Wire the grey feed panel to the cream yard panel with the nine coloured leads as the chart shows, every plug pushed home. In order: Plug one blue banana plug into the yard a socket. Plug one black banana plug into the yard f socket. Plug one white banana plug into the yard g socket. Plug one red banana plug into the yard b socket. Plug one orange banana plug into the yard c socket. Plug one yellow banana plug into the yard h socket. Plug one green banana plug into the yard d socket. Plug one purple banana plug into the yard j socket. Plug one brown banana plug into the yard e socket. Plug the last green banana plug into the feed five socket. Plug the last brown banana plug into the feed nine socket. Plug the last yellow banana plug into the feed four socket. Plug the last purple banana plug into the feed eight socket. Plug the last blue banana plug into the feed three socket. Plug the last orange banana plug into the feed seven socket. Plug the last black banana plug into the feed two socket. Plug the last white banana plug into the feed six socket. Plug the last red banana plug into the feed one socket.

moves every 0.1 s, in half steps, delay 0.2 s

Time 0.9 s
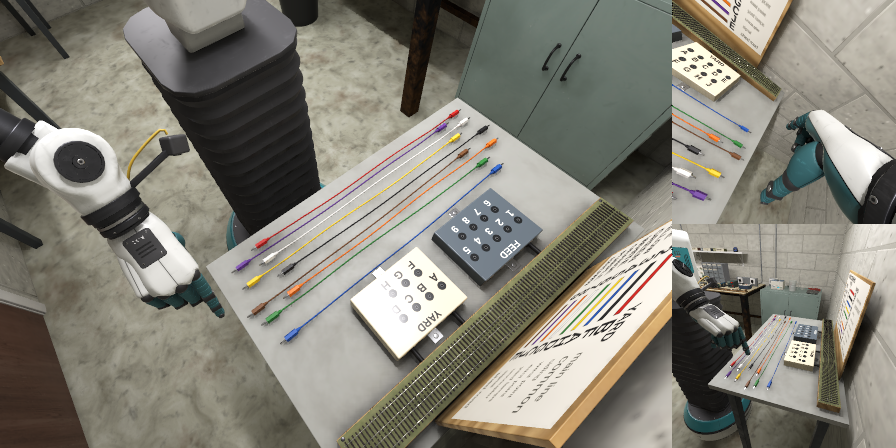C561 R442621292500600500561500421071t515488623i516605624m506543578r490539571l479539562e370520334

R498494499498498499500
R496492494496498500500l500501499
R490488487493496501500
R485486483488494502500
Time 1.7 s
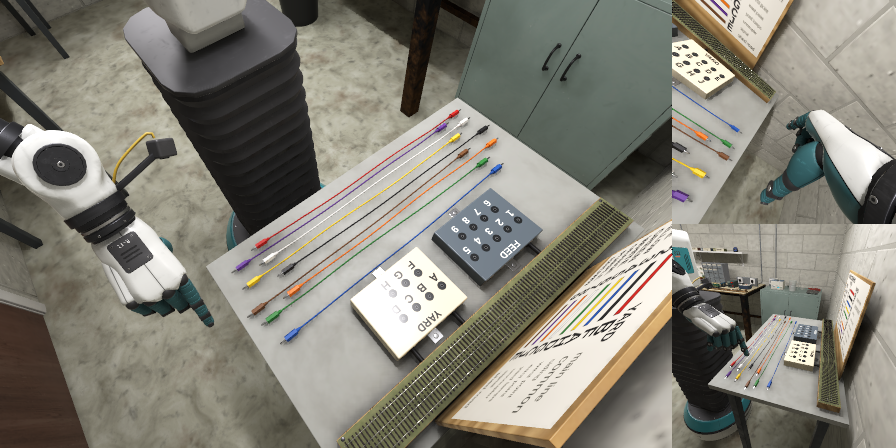C561 R439618287500600492565494424072t515488623i516605624m506544574r490540566l479539560e364522335

R462476462477488503500
R458478461474490506500
R454478459471490507500
R450482459470490509500
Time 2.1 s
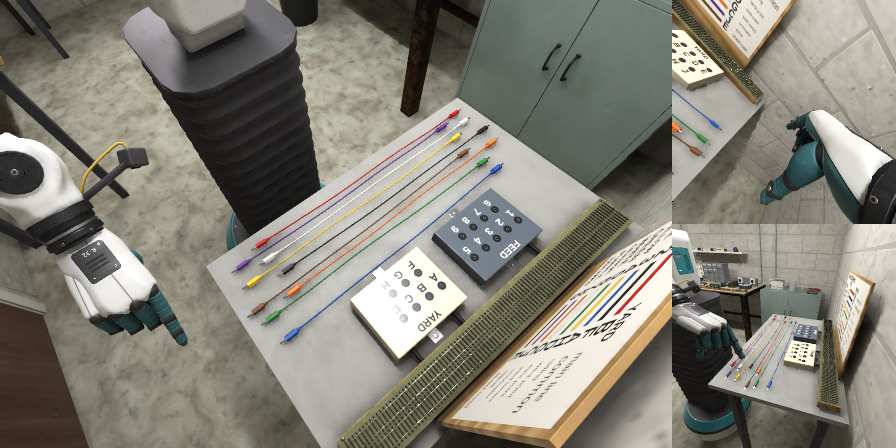C561 R430614278499597475572484432072t515488623i516605624m506544574r490540566l479539560e350532338

R447486460471490512500
R446490462470490514500
R446492464470490515500
R446500469471492518500
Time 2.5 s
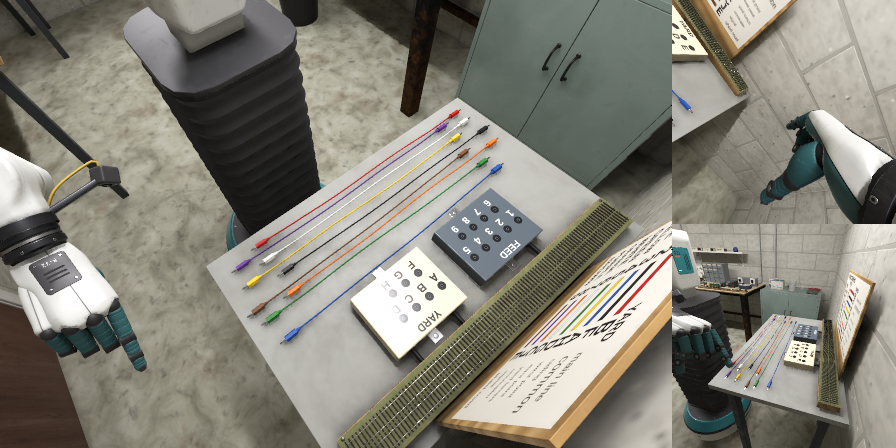C561 R420611269494590456578477441072t515488623i516605624m506544574r490540566l479539560e338546343

R447504471473494519500
R452510475474496521500
R457514480474496521500
R461520484475498522500e494606534
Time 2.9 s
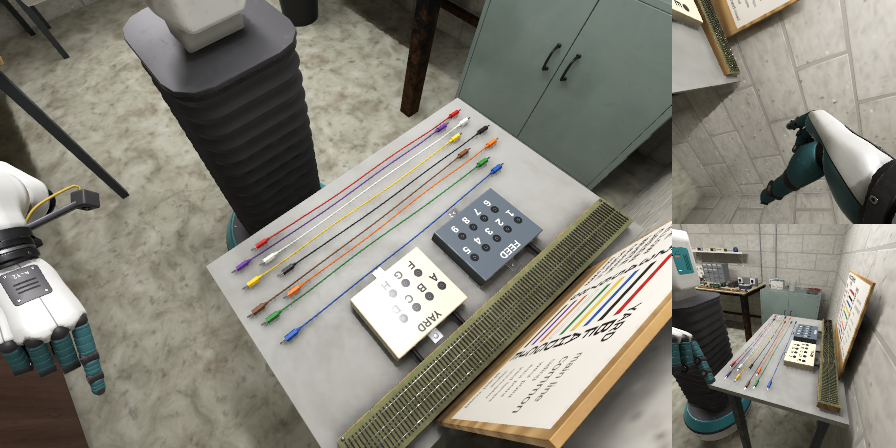C561 R409612262486579440583476450072t515488623i516605624m506544574r490540566l479539560e331565349

R467524486480498522500e502608536
R474526489482498523500e514598534
R482528492484498522500e521594533
R488530497486498522500
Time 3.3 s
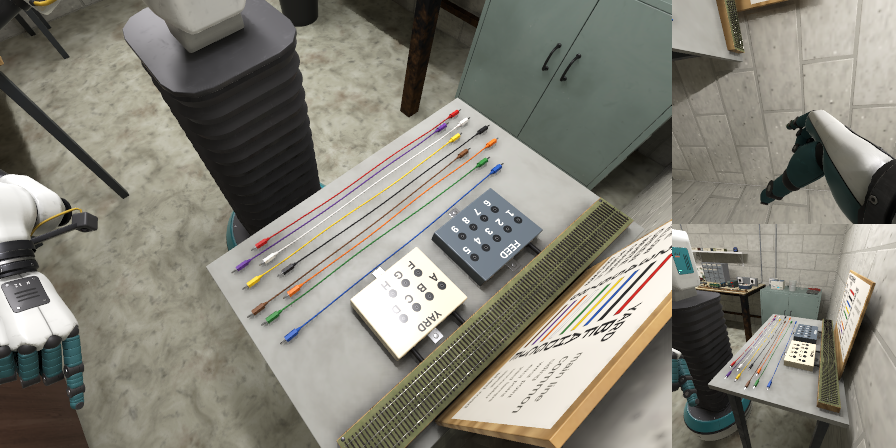C561 R401616259477567429587482454072t515488623i516605624m506544574r490540566l479539560e331585356

R494528498489498521500
R500528500491498520500
R504526502492496518500
R506524502493496517500
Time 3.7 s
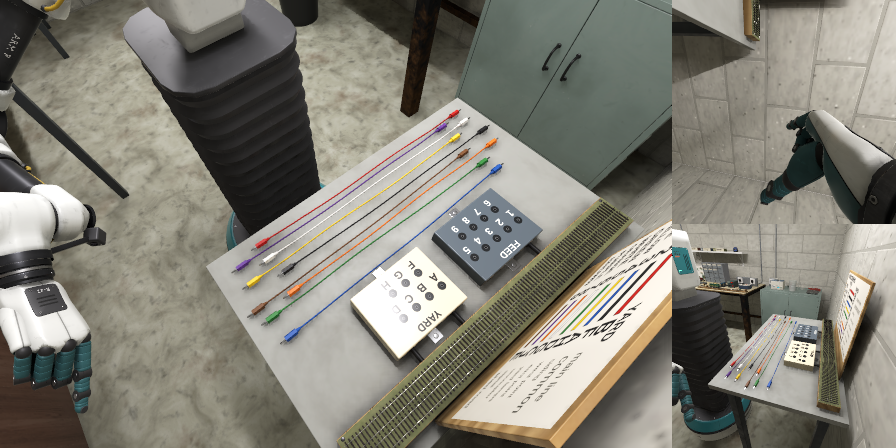C561 R399622258469557424590491456072t515488623i516605624m506544574r490540566l479539560e337602361

R507520503494496515500
R509518504497498512500
R511514505498498510500
R509510504499498508500
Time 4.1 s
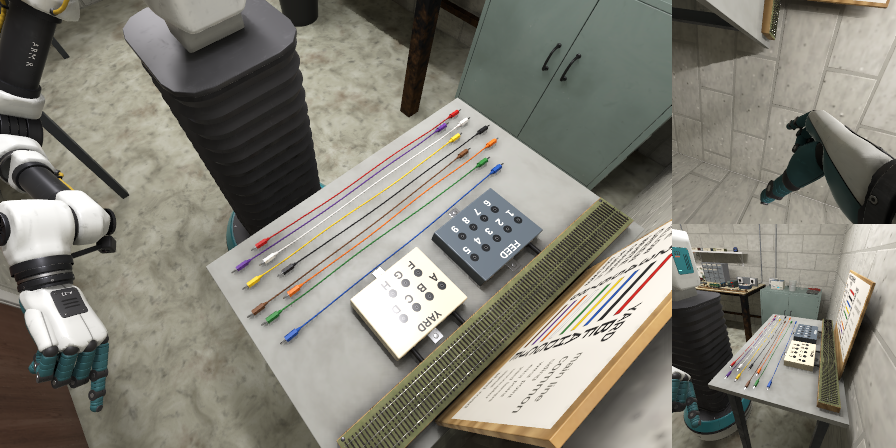C561 R400627258465551421591499459072t515488623i516605624m506544574r490540566l479539560e343611365

R507506503500498506500
R506502502498500504500
hold
hold
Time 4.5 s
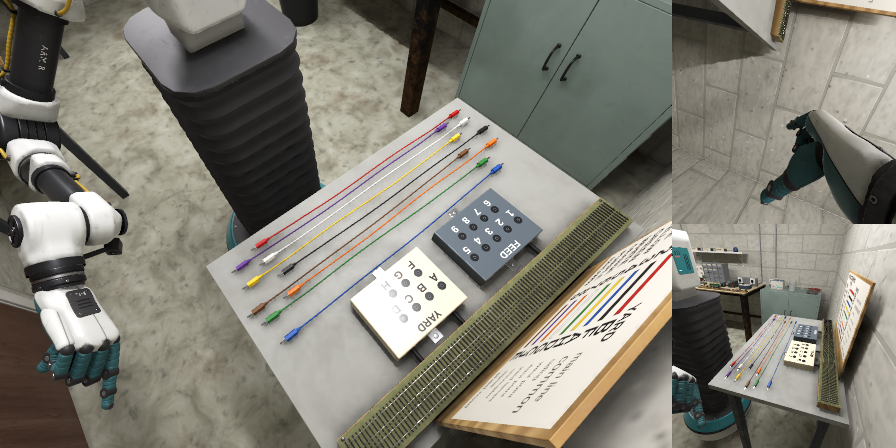C561 R401628258464549421591502460072t515488623i516605624m506544574r490540566l479539560e347615366

hold
hold
hold
R503494503
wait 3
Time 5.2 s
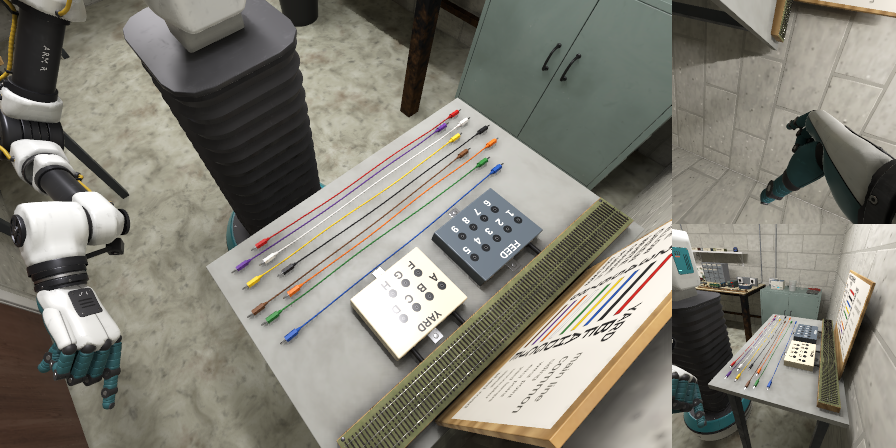C561 R401628259464549421591502460072t515488623i516605624m506544574r490540566l479539560e347616366

R499512502510504498500t500505501i499495501
R497528503522508494500t500512501i499489501
R496548509538510488500t500512501i500487501
R500560520549512486500t500511499i500487495
R508564532556510485500t500510493i500487488
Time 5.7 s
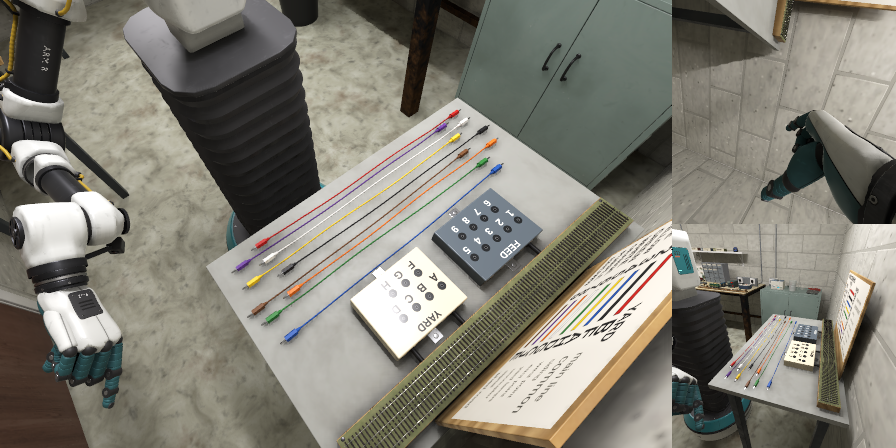C561 R400632259462557427590504457059t515496624i515597625m506544574r490540566l479539560e349616365

R518558540561506484500t500513485i501487483
R527546550561502484500t500511484i501490487
R534534558560496486500t501511489i502490494
R541524567558492485500t501512495i501490499
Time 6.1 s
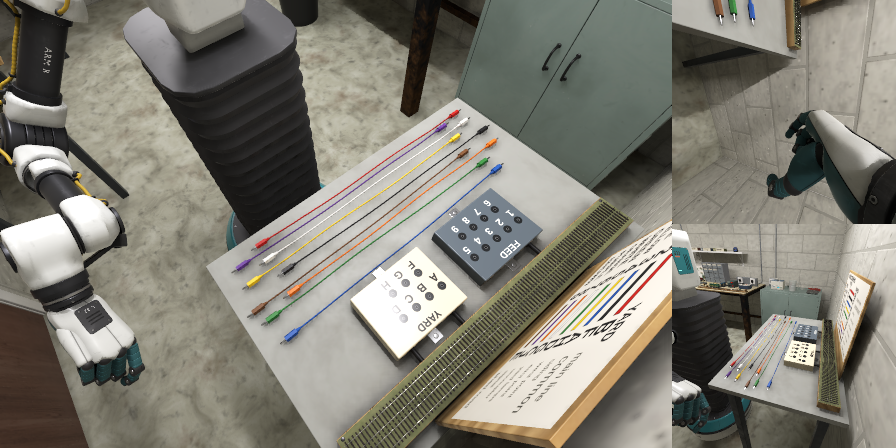C561 R402646267466583456588512455034t516512615i516579611m506544574r490540566l479539560e352616361

R545510573558486485500i501488500
R547498579557482483500t501510499i501492500
R549486579555478482500i501495500
R548478581555474484500t501505500i501496500
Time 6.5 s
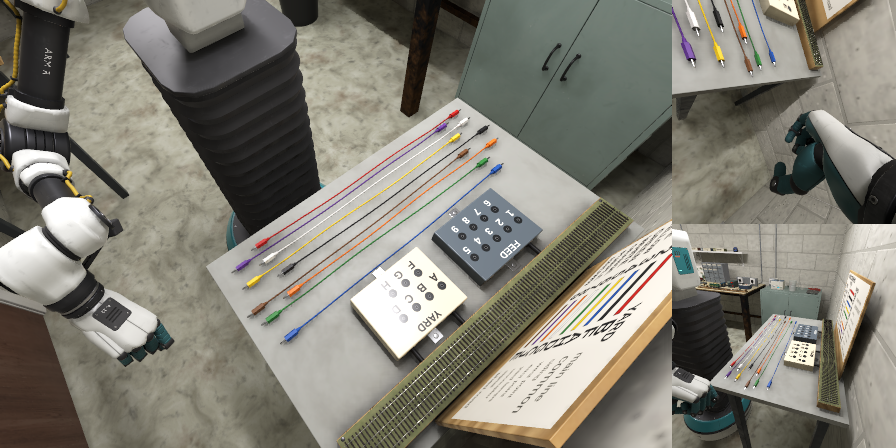C561 R410651281476597490592519467016t516524607i517566608m506543574r490540566l479539560e356614356

R546470582553470483500t500501500i500499500
R542466581549466482500t500500498i501493497m500500499r500500498l500500499
R536466578545464480500t500500499i500499500m500500501r500500499l501500500
R528470568538466481500t500502499i500496499m501500500
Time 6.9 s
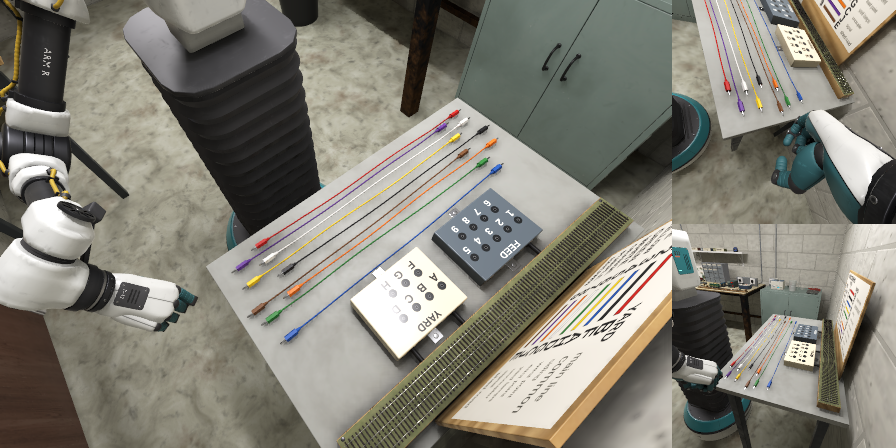C561 R419647298486597522598516491008t517530607i518562608m506543574r490540566l479539560e360613352

R520476556531470483500t501509497i501494497m500500498r500500498l500500498
R513484540523476488500t500501500i500500499m500501500r500500501l500499500
R509490530516482492500t500500501i499504501m500500501l500500501
R506494518509490495500m500500502
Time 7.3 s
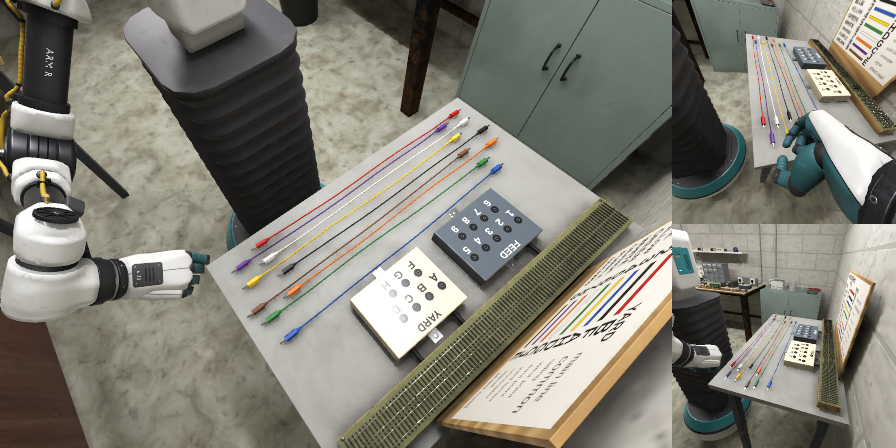C561 R425642311490590542599503516001t518534604i519556605m506543573r490540565l479539558e364614350

hold
hold
hold
hold
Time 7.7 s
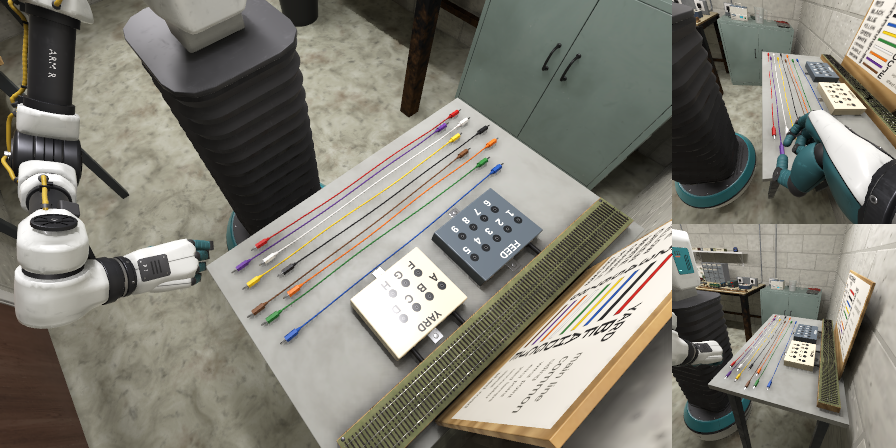C561 R425641314490588546598499522005t517532606i518562607m506543574r490540566l479539560e365614350

hold
B499498502
B498494506
B497489510
B495485514
B493481518
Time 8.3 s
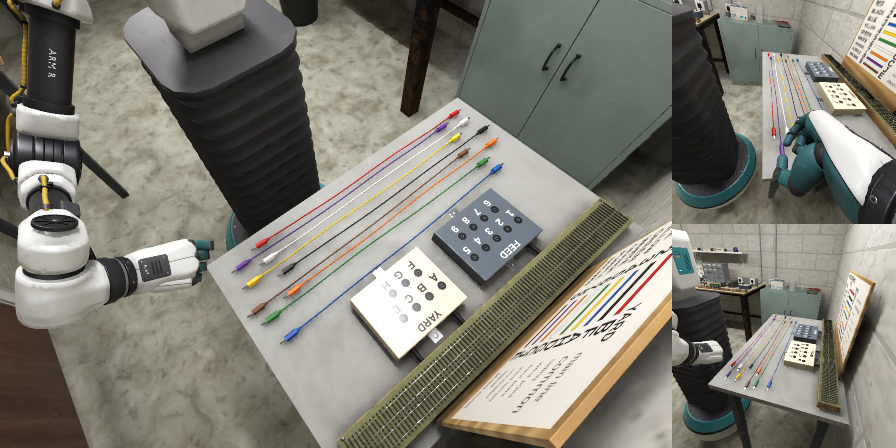C561 R425641314490588546597500523005t517532606i518562607m506543574r490540566l479539560e364614348

B492477521
B492473525
B491470529
B489467532
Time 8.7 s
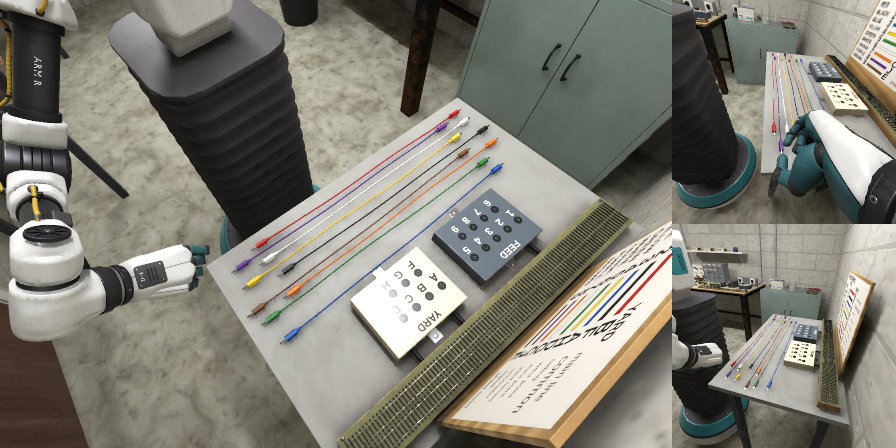C561 R423641310487588545596499528005t517532606i518562607m506543574r490540566l479539560e360614341

B488463534
B488461536
B488459539
B487457540
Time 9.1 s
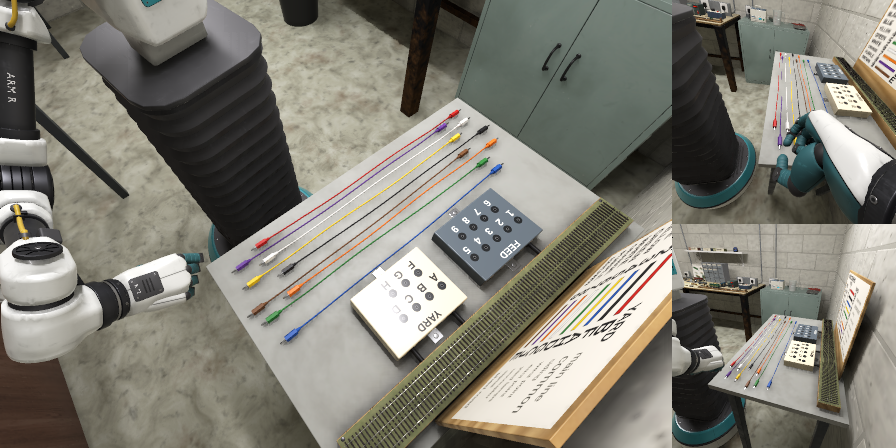C561 R421641306484588544593500536005t517532606i518562607m506543574r490540566l479539560e356614332

B486456541
B486455542
B487456542
B486455543
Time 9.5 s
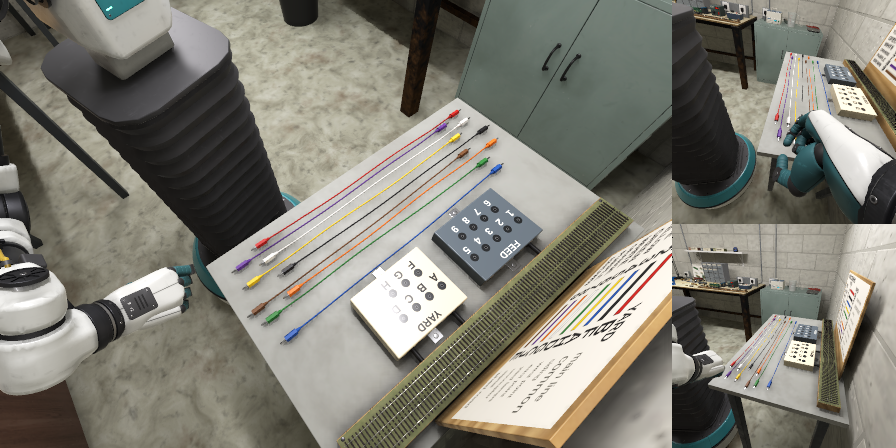C561 R418642298478588541588499548005t517532606i518562607m506543574r490540566l479539560e350614314

B486456542
B487456541
B488458539
B488460538
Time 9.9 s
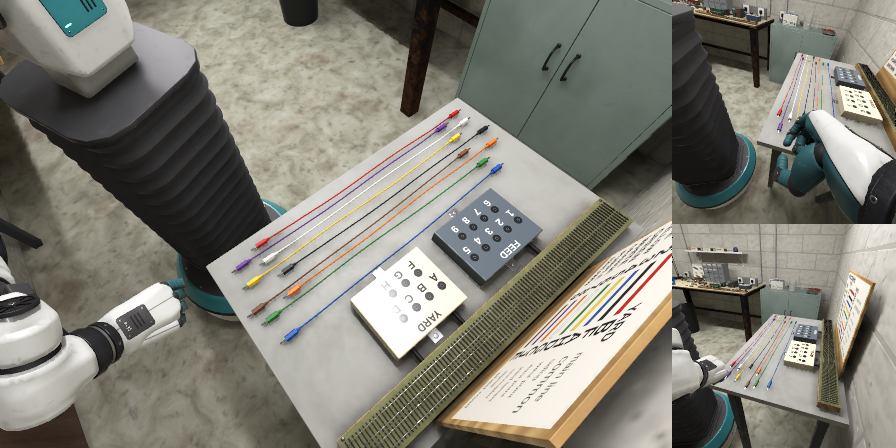C561 R417641291473588538581499558005t517532606i518562607m506543574r490540566l479539560e348614298

B488463535
B489466532
B490468530
B491471527
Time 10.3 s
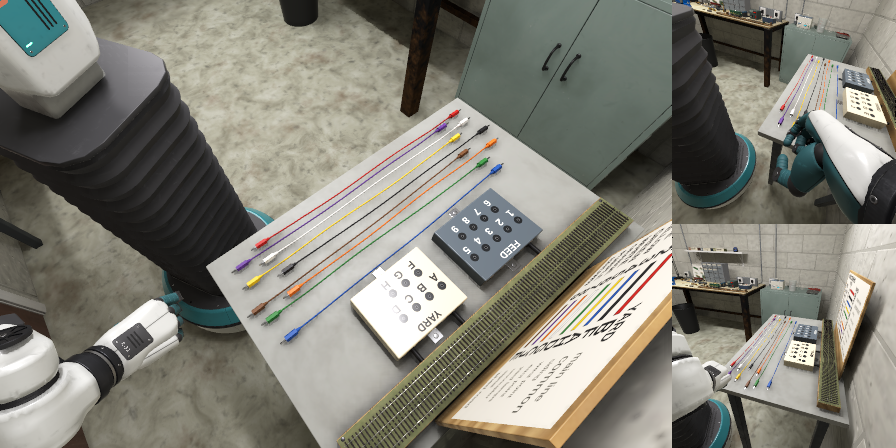C561 R416642284469588535574499567005t517532606i518562607m506543574r490540566l479539560e347614285

B492475523
B493480520
B494484516
B496488512
